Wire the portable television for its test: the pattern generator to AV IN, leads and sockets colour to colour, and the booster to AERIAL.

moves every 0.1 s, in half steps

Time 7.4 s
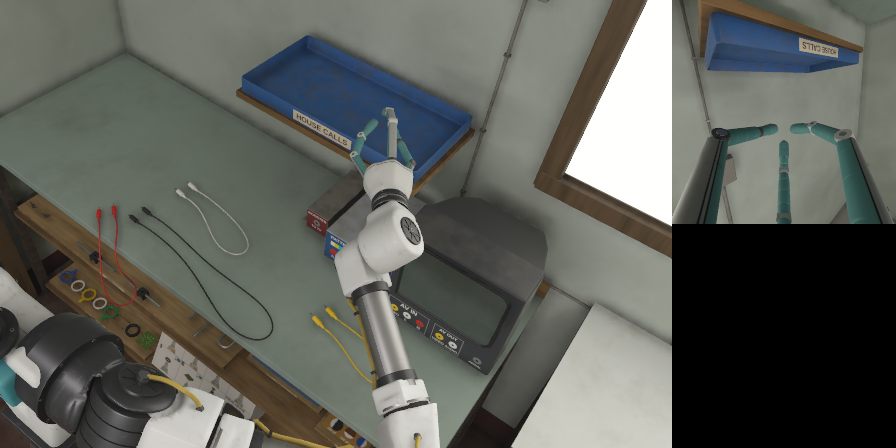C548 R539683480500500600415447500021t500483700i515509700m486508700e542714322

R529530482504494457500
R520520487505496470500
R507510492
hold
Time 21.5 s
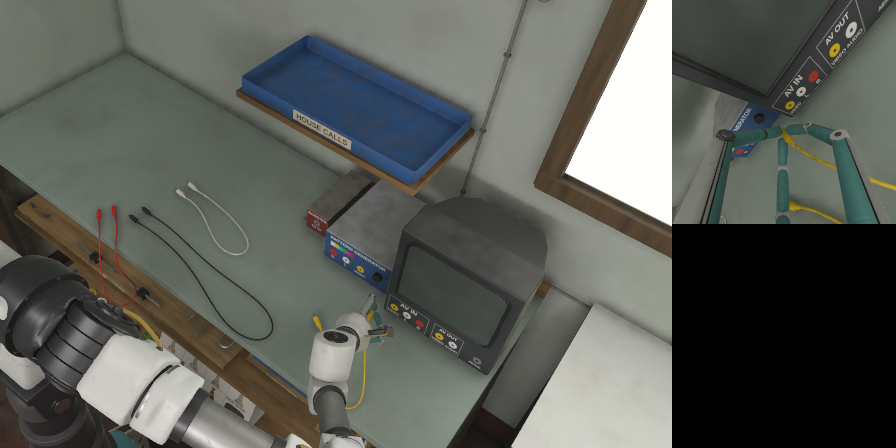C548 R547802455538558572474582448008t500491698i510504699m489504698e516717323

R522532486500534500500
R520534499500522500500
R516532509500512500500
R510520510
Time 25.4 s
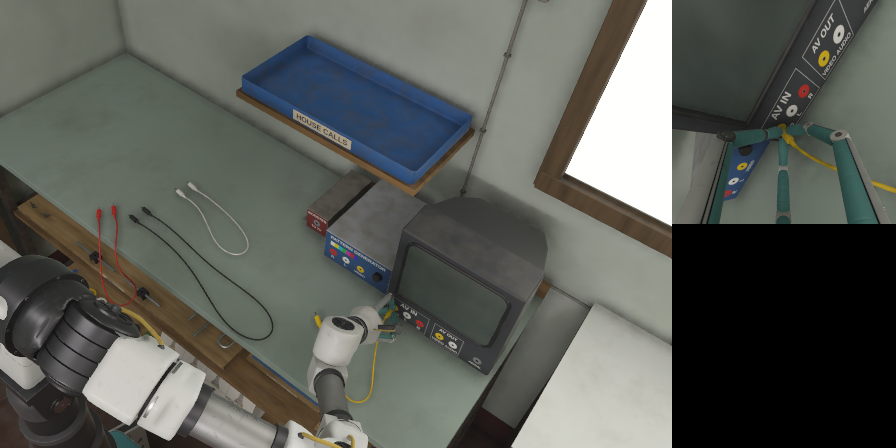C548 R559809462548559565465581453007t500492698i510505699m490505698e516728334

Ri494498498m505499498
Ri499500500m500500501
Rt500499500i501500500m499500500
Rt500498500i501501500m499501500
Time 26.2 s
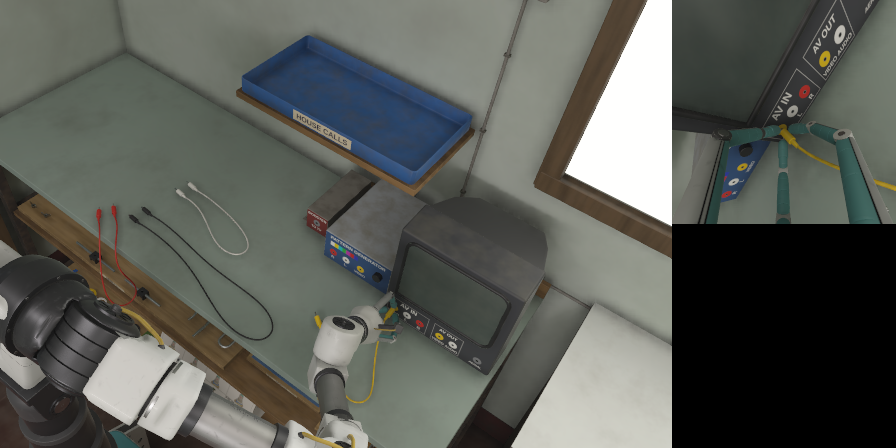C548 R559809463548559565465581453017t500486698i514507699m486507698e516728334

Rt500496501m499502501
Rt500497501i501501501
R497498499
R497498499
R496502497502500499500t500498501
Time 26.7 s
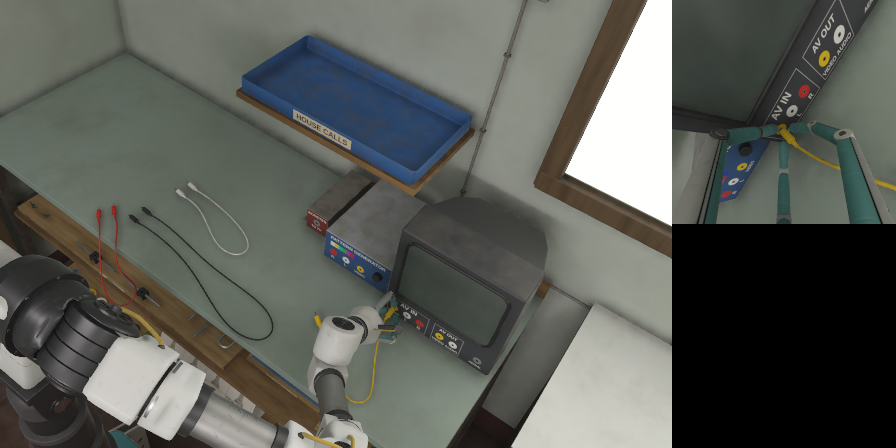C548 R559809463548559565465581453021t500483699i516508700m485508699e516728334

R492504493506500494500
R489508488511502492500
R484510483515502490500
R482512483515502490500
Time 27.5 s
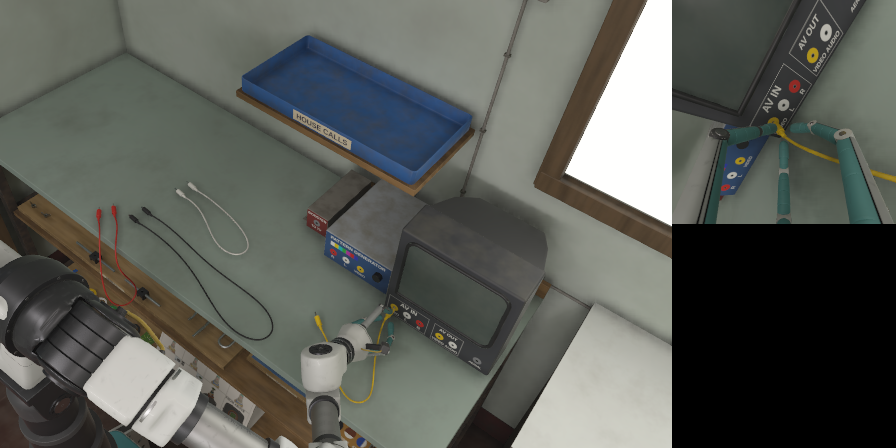C548 R556812459554545571473589464023t500481700i516508700m485508699e512735329

Rt500501499
Rt500507499i495498499m504498500
Rt500506499
Rt500499500i495498500m504498500
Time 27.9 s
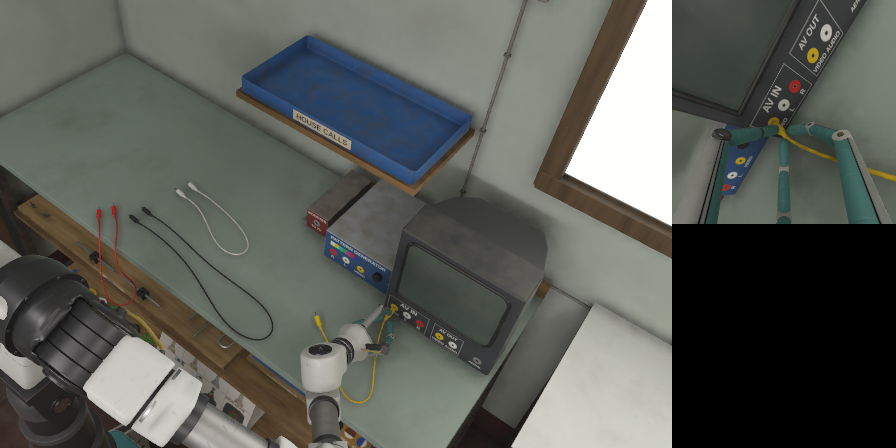C548 R556812459554545571473589464015t500485700i511507699m488507699e512735329

Rt500502499i498499499m502499499
Rt500507498i494497498m506497498
Rt500509498i494496497m507496497
Ri495497498
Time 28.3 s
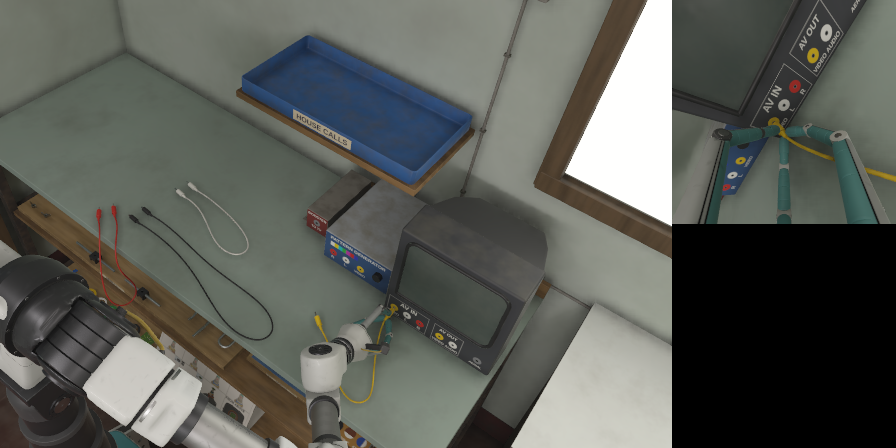C548 R556812459554545571473589464006t500487699i507505698m493504697e512735329

Rt500508498i494496498m505497498
Rt500509497i493495497m507496497
R498498501t500510497i491495497m508495497
R499496503t500511496i490494496m509495496
R503494505t500512496i489493495m510494496
R504492507
R506490511
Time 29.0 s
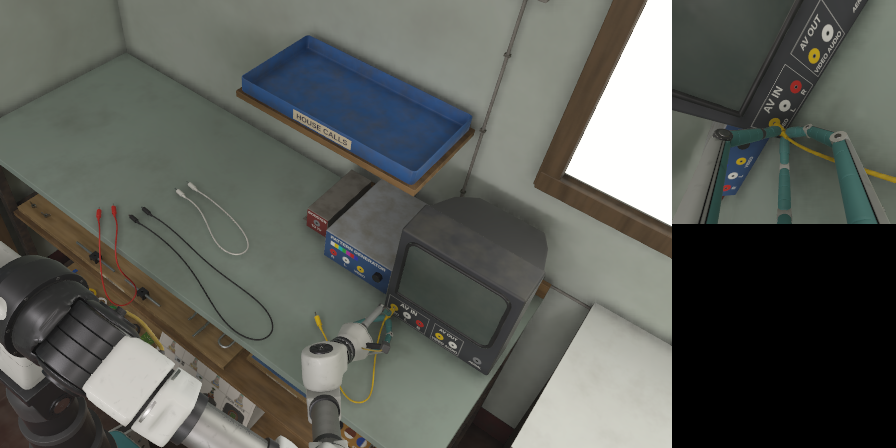C548 R556811459554545571473589464006t500489698i507506698m494505697e512735330

R508490514
R511488517
R512488518
R515488519
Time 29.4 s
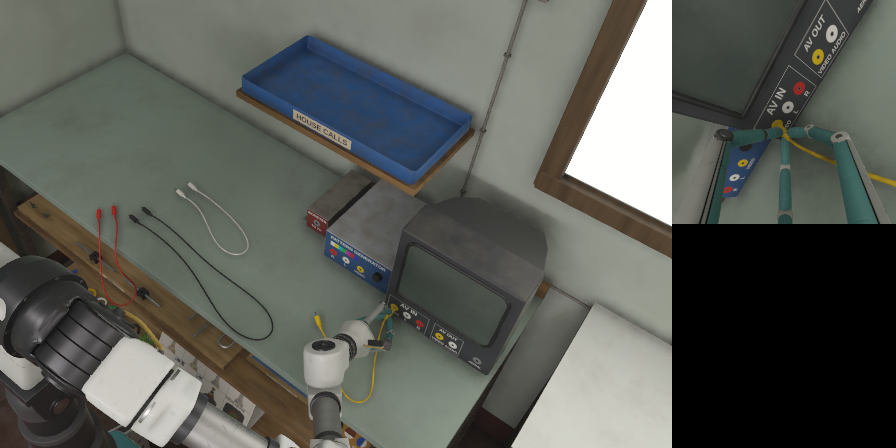C548 R557811461554546571473589463005t500492697i507508698m494507698e512735330

R514490518
R514488518
hold
R513488516
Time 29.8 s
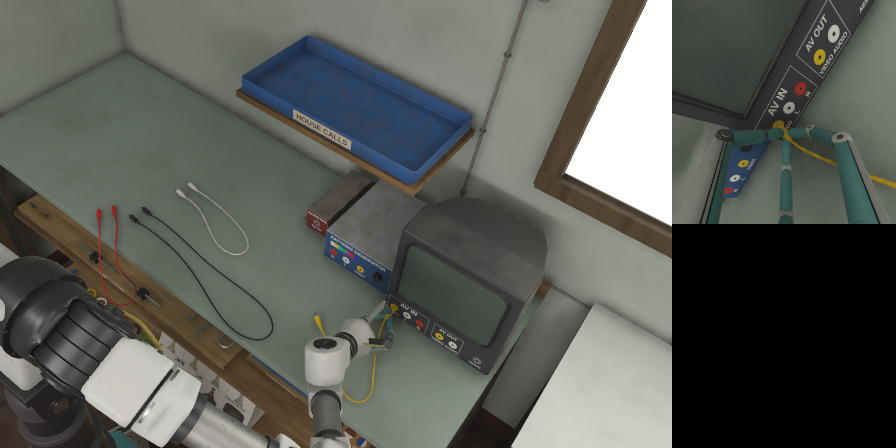C548 R557810461554546571472589463006t500493696i507509698m494508697e512735331

R513486516
R513486516
hold
hold
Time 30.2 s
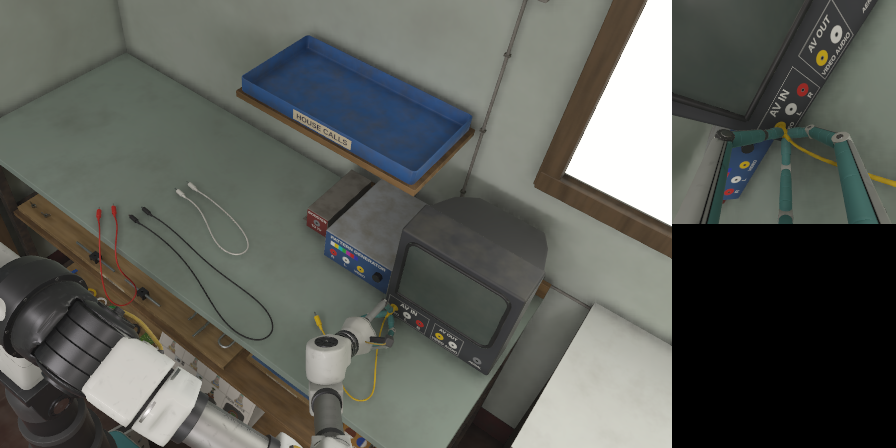C548 R558810462554546571472589463006t500493697i507508698m494508697e513735331

R506492506
R501496502
R496498497
R494500494t500506499i491493497m508493497
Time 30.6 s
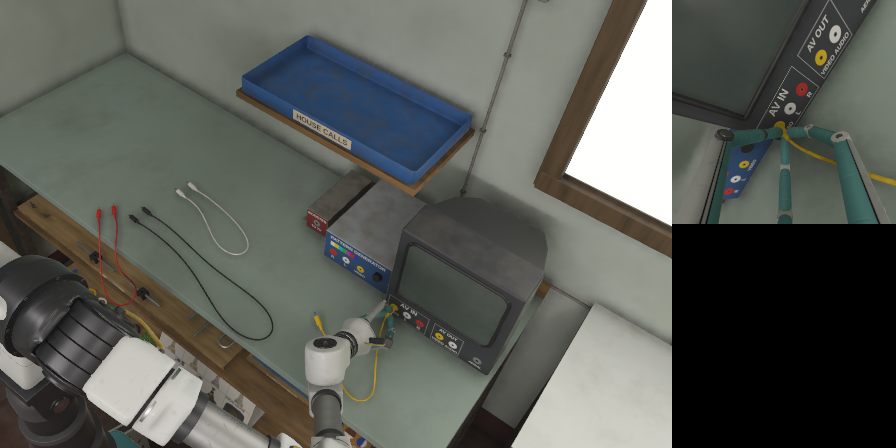C548 R557810461554546571473589463005t500491697i507507698m493506698e512735331

Rt500503499i497498499m503499499
R496500497t500501499i500502500m500502500
Rt500500499i501502500m499502500
Rt500500499i502502499m499502499
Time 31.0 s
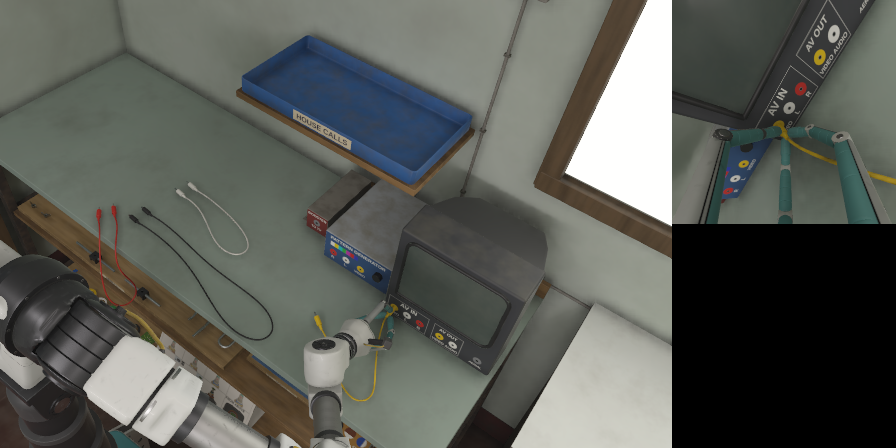C548 R557810461554545571473589464009t500489698i508508698m492507698e512735331

Rt500500499i502502500m498502500
hold
R497496499
hold
R497494499
R498494501
Rt500502500
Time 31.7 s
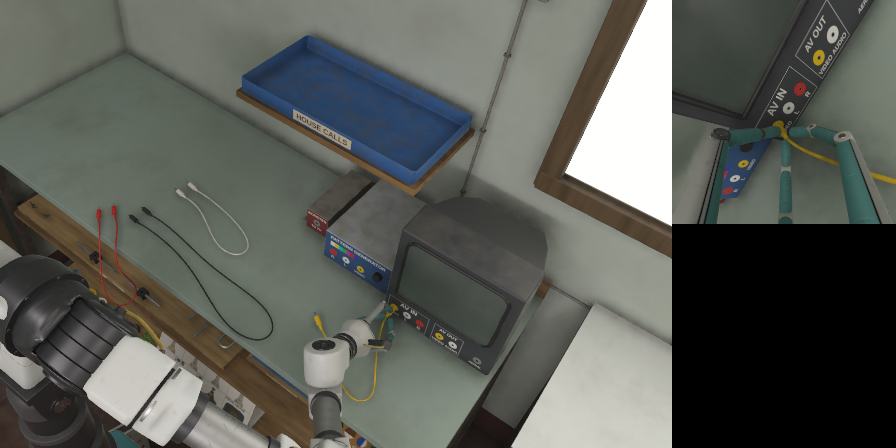C548 R557810461554545571473589464013t500488697i510510698m491509698e512735330

hold
Rt500501500
hold
Rt500499500
R496494500
R495486498
R492474493i501500500m498500500
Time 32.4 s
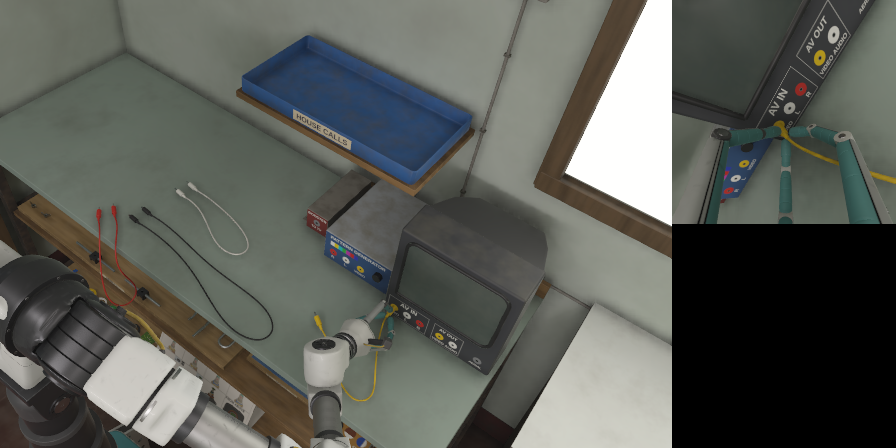C548 R557810461554545571473589464013t500489697i510510698m491509698e512735330

R489458488t500497502i503499501m497500501
R483446482500498500500t500496502i504499501m496500501
R478436475498492501500t500496502m497500501
R472434472495484503500t500497501m497500501
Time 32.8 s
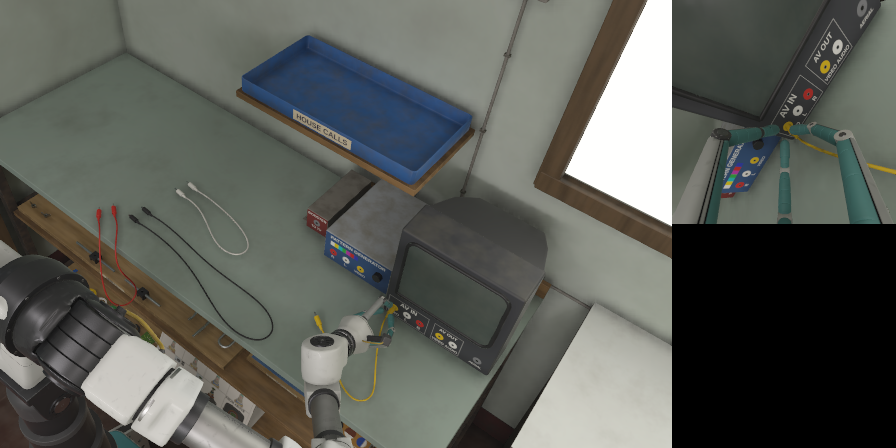C548 R555802458553546572473589463018t500485699i513509699m487509699e514728326

R473454476490474503500i501500500
R476480485487466505500t500499500i501500500
R480502492486460503500
R479508495486458503500
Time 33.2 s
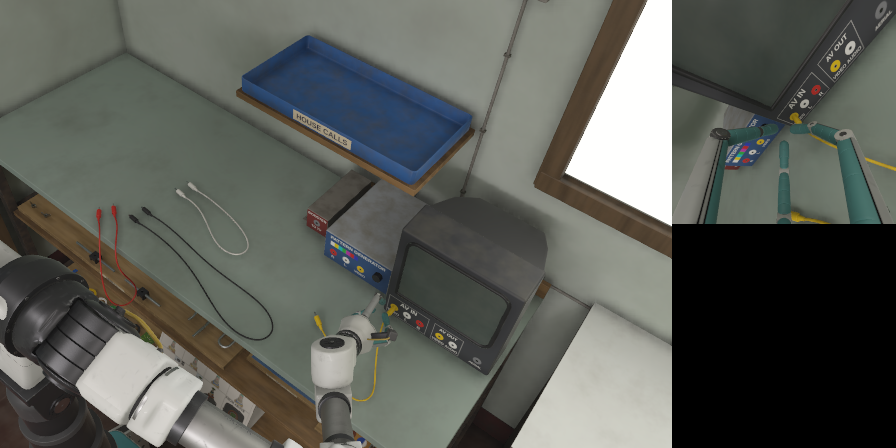C548 R550797455538552576479585452021t500483700i514509699m485509700e515717321

R478508493485456501500
R472506494486456503500
R468502492486456503500
R461502491488456502500
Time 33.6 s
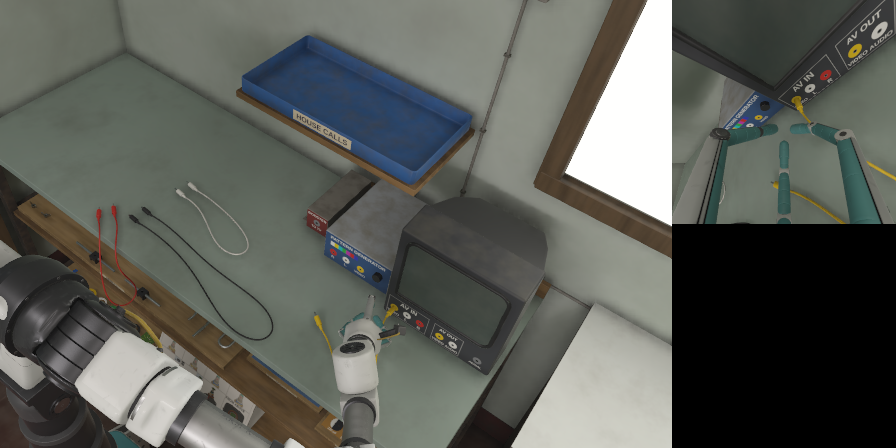C548 R544800453516559579492581441021t500483700i514509699m485509700e515713319

R456498489489456501500
R446500488492456502500
R439502483495456503500
R431508476497456504500
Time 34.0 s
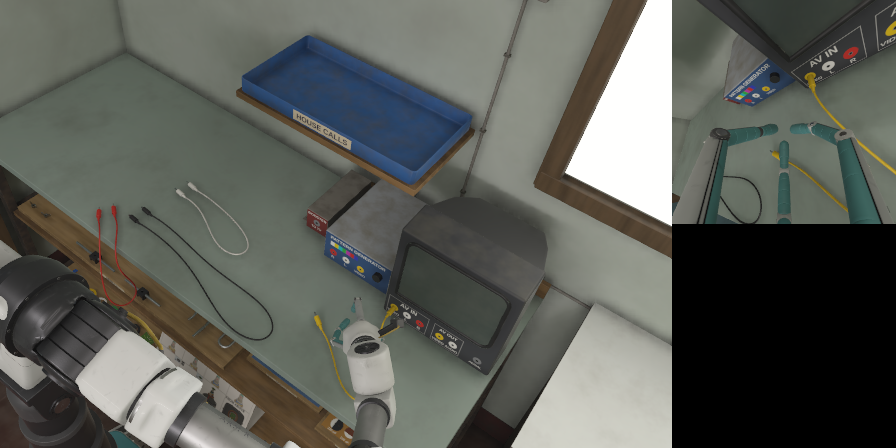C548 R534801451495564577508577437021t500483700i515509699m485509700e514713318

R429520472500460504500
R433530472500466504500
R453538480502478504500
R476536490501490502500
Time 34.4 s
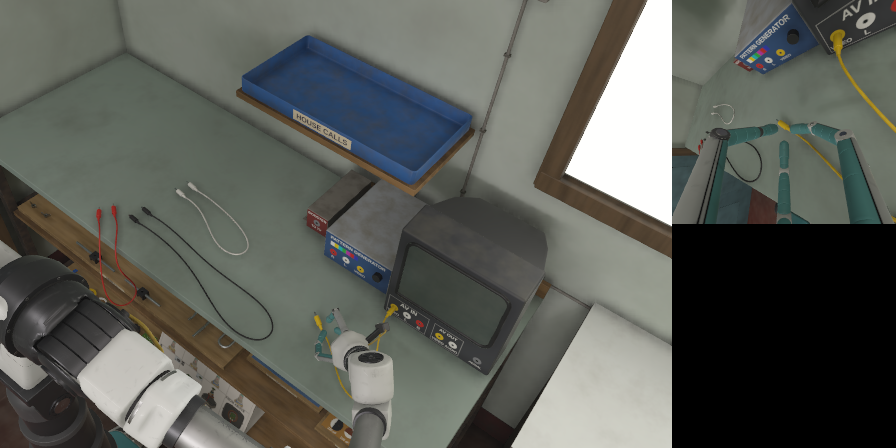C548 R522806446477563574519578440021t500483700i515509699m485509700e513716317

R491526496
hold
hold
R498498501
hold
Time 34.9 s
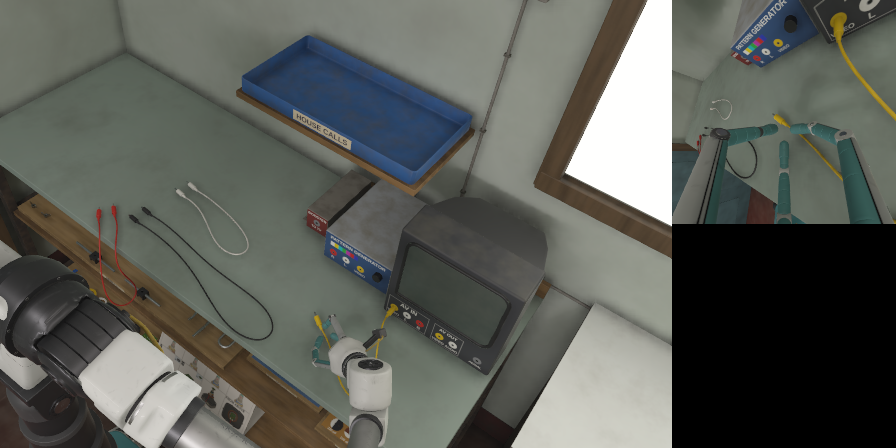C548 R521809445476563574520578440021t500483700i515509699m485509700e512719318

hold
hold
R493500513500498500500
R490504528500496500500
R486510546500492500500
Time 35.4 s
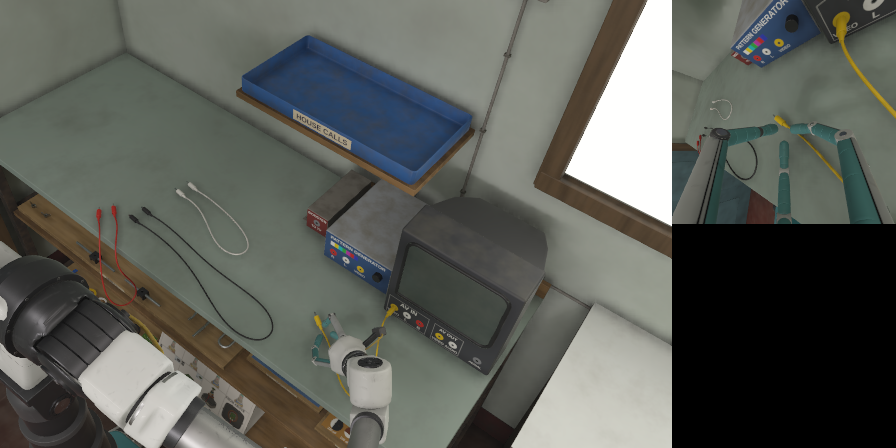C548 R521810447475563574520578441021t500483700i515509699m485509700e513721319

R483512557500490500500
R483516552500492500500
R485520544499494498500
R489522526
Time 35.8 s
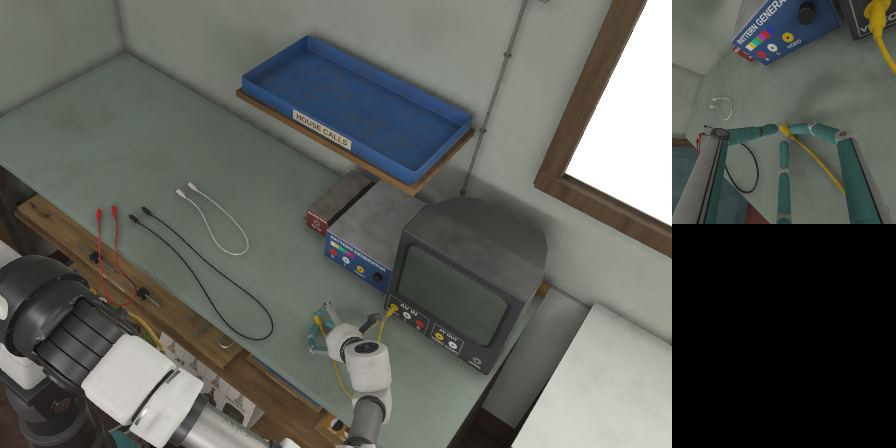C548 R518813456471563572523578442021t500483700i515509699m485509700e513729326

R491520514
R496518505500500500500
R496516502
Ri501501501
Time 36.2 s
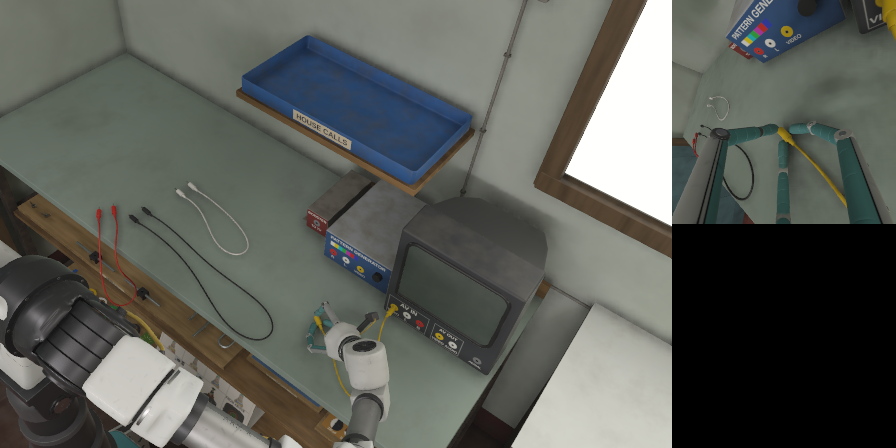C548 R517816458471563572524578442019t500483700i514507698m485506699e513732329

hold
Rt500503500i499503502m502503501
Rt500502499i499502500m502503500
Rt500507498i493499498m508499498
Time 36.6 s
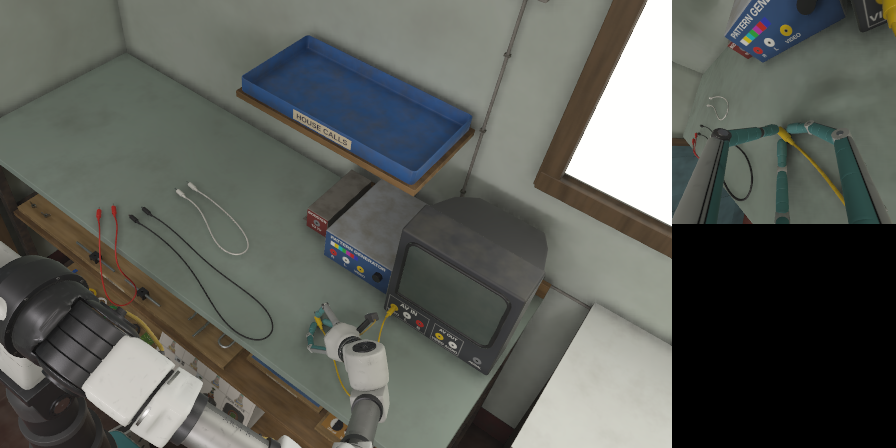C548 R517817458471563572524578442015t500485699i513504699m487504698e513732329

Rt500507498i491499498m509499498
hold
hold
hold
R497496499
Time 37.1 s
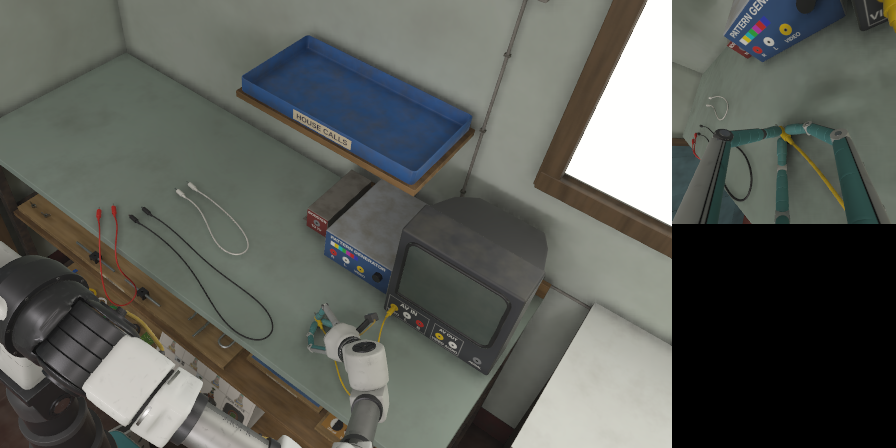C548 R517817458471563572524578442009t500489698i511502698m489502698e513733329

R497488499
R497480499t500502499i493500498m507499498
R499470498t500501500i493498498
R498460496i493498497m508498497
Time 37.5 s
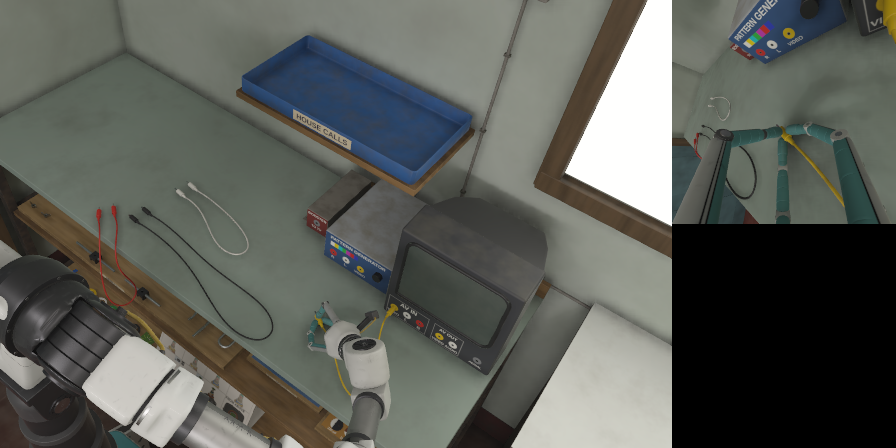C548 R517814458471563572524578442008t500491698i511504698m489504698e513731328

R498452496
R500452496
R498458496i492498498
R499474498
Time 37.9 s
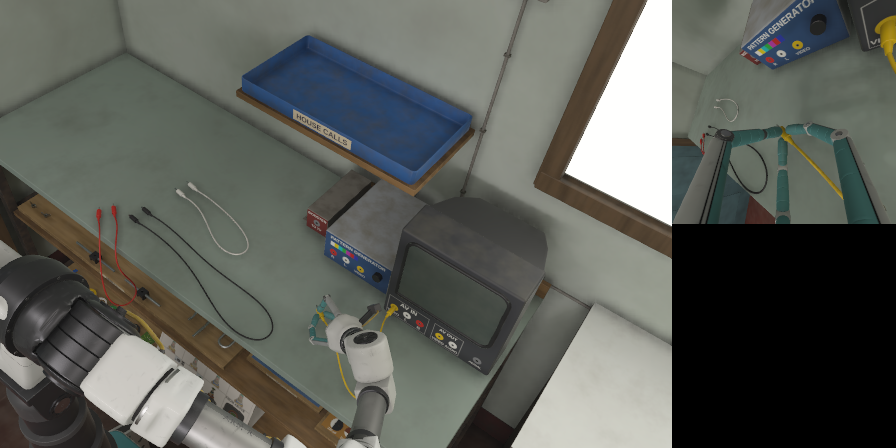C548 R518807457471563572524578442008t500491698i511503698m490504698e514725326

R497486499
hold
hold
hold
R496480502i492499497
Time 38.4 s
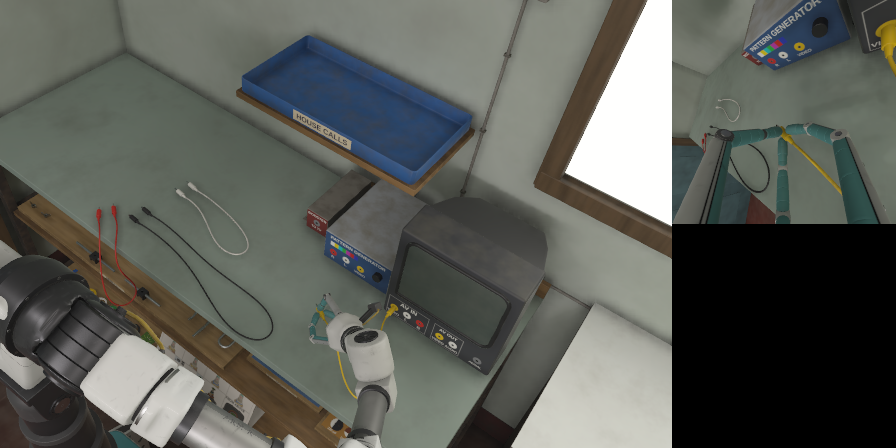C548 R518806457471563572524578442008t500490698i511503698m490504698e515725326

R496464505503504501500t500499500
R494458514507514501500
R492464523511524503500
R492474532516532505500t500501500
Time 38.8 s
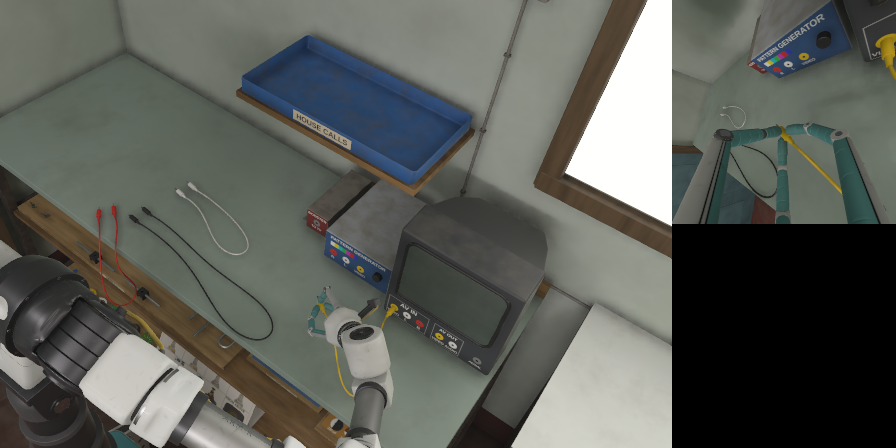C548 R517800459476560576519580443009t500489698i511503698m490503698e515722324

R496478536518540504500
R504486534517544502500
R515488533514546501500
R523492531509546500500
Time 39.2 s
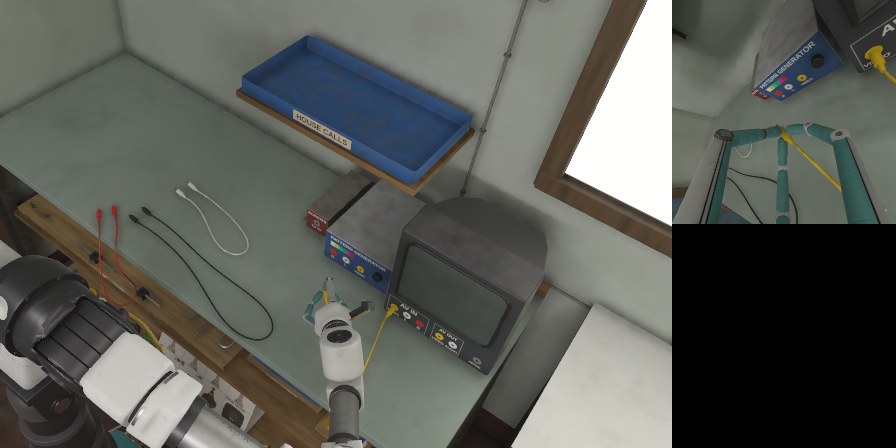C548 R520797466495552585503586448008t500490698i511504698m490503698e513725322

R528494531506546499500
R530496531504548498500
R529502532500548500500
R522508533496548502500
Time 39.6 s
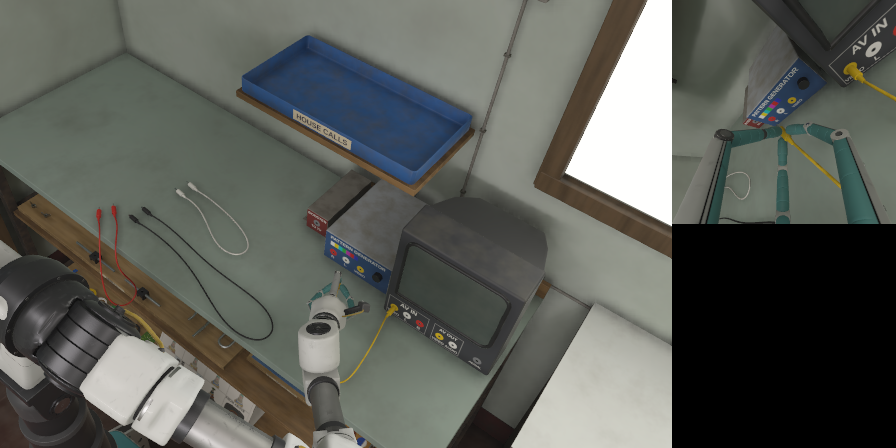C548 R527797471519549585489587452008t500490698i511504698m490503698e515725328

R516514534492548502500
R506522537488546504500
R501526540487544505500
R499530541487540505500
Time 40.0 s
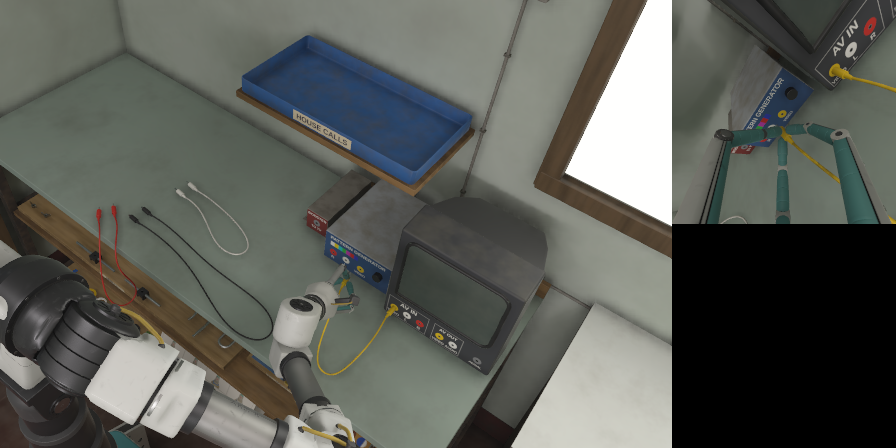C548 R531801477540555574473584453008t500490698i511504698m490503698e516733340

R501534540488536507500
R505536536491524505500
R511532528t500499500
R508520516i491499497
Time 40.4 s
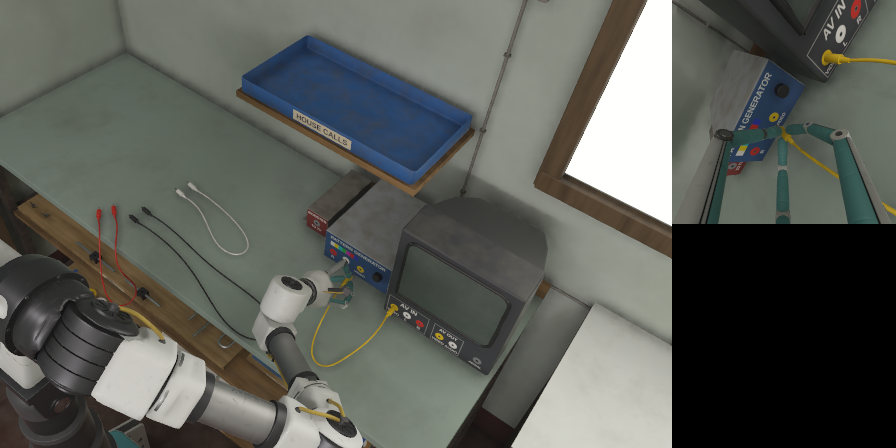C548 R533808483549560563463580453008t500490698i511504698m490503698e515742352

R503508505499502498500
Rt500503499i494499498m506499498
hold
hold
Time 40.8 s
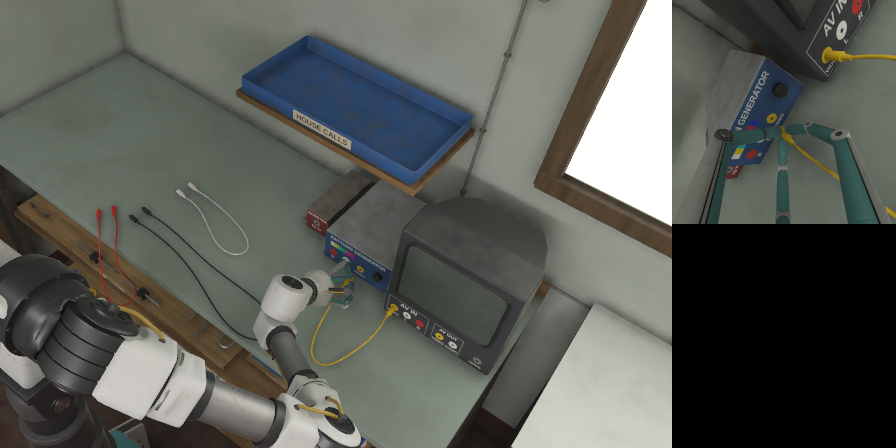C548 R533809484550560562463580453008t500491698i511504698m489504698e514743353

Rt500501500i493499498m507498498
hold
hold
Rm507499498
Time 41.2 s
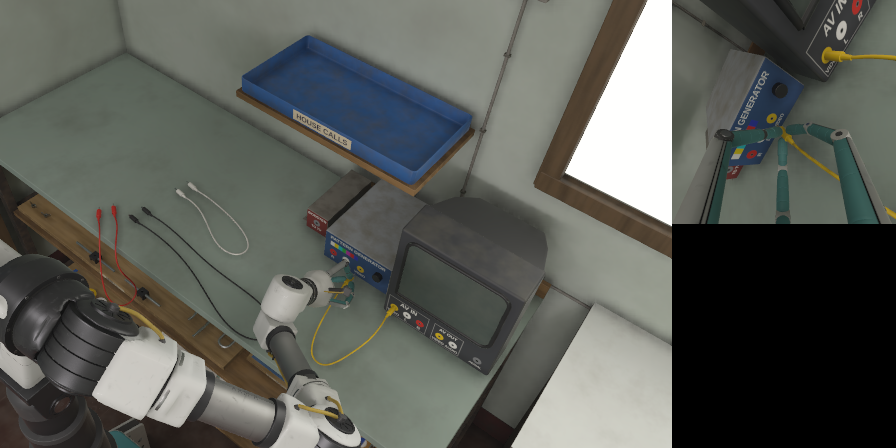C548 R533809484550560562463580453008t500491698i511504698m489504698e514743353

hold
R501496502t500502499i492498497m509498497
R508494507i491498497
R513492511500498500500
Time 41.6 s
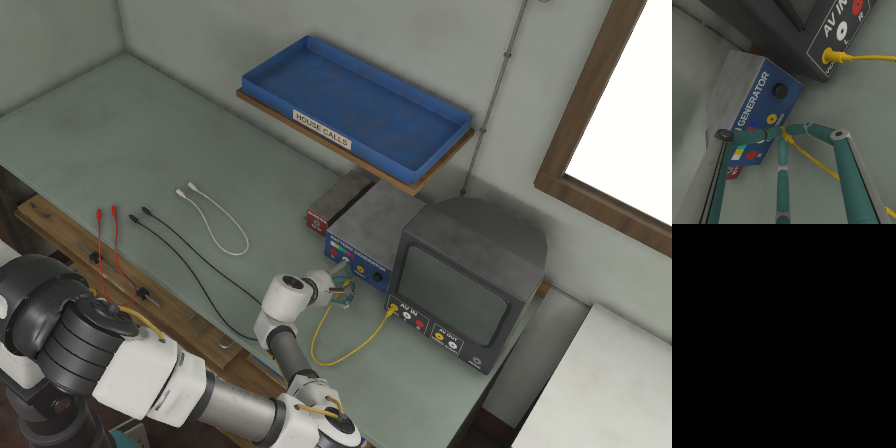C548 R534809484550560562463580453008t500491697i510504698m490504698e514742354

R515490515m509497497
R512492514499496503500t500501500
R507496510
R504500507
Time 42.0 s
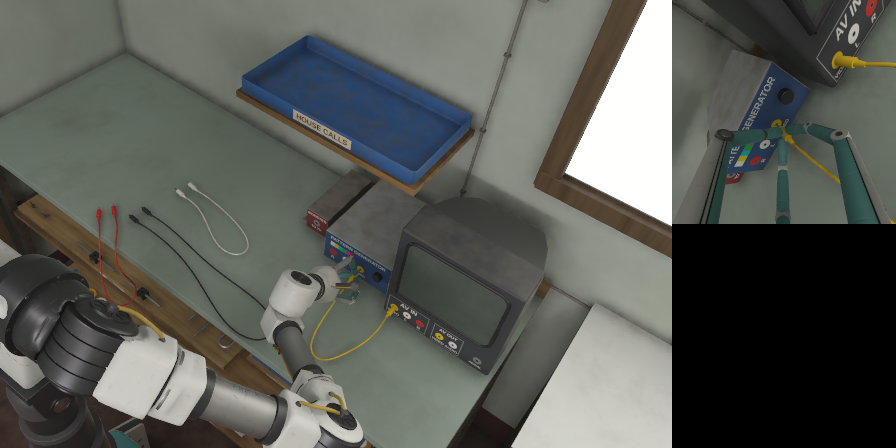C548 R537808487549561563463579452008t500491698i510504698m490504698e515741355

R498502505
R498500505
R498498505m510498497
R500496504
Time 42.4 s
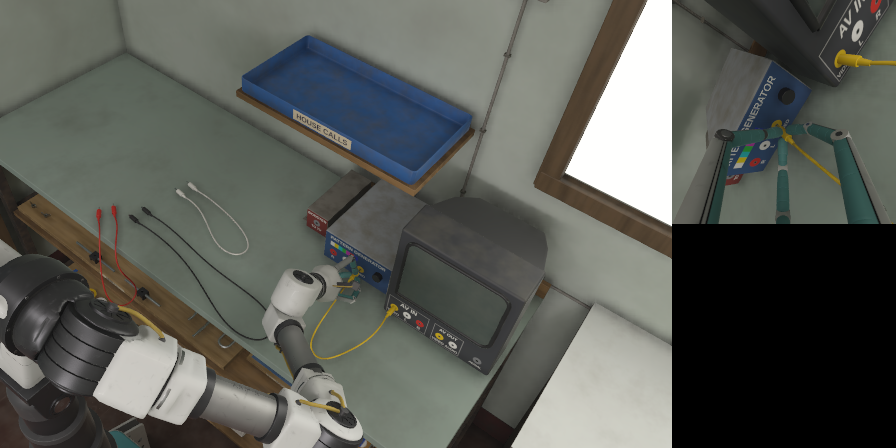C548 R537809488548561563463579452007t500491698i510504698m490504698e515742356

R500496504i490499497
R500496504496500493500
R498498505488500482500
R495498507480500470500
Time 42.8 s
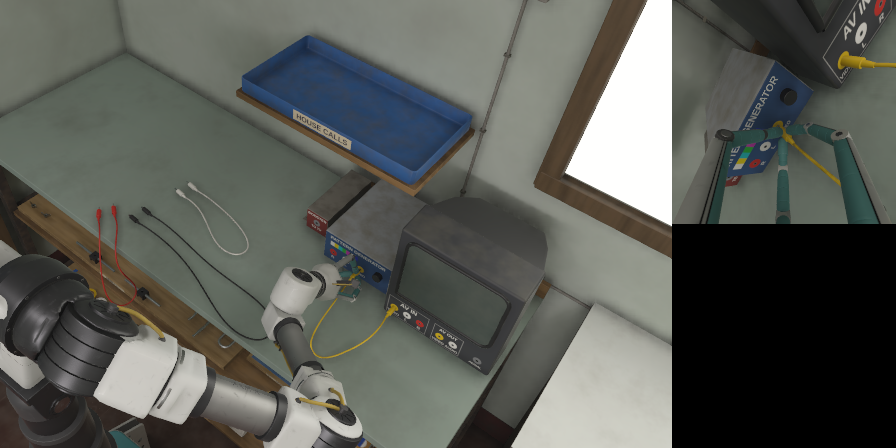C548 R537809488551561561466579450007t500492697i510504698m490504698e515742358

R494498510474502464500
R495498507480502475500
R500496504499502498500
R506494499515500519500i490497497
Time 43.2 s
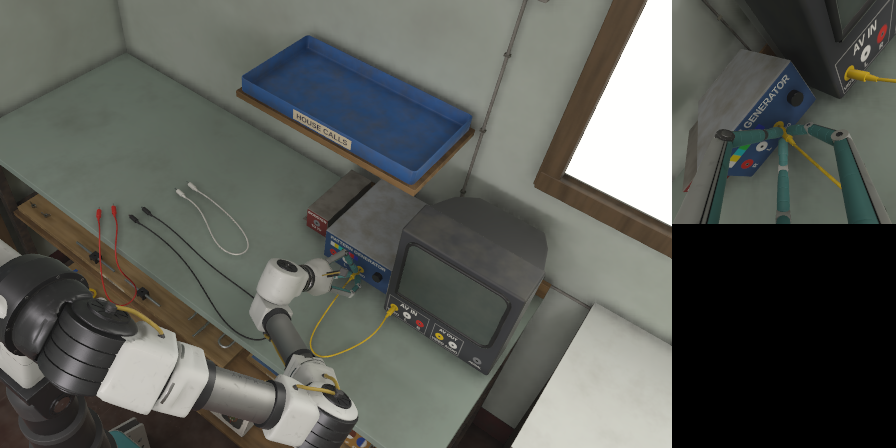C548 R537809489560559554477578441007t500492697i510505698m490504698e514744364

R509496495526500532500
R508496498523500531500t500499500
R504496500515500519500
Rt500501499i492497497m508496497
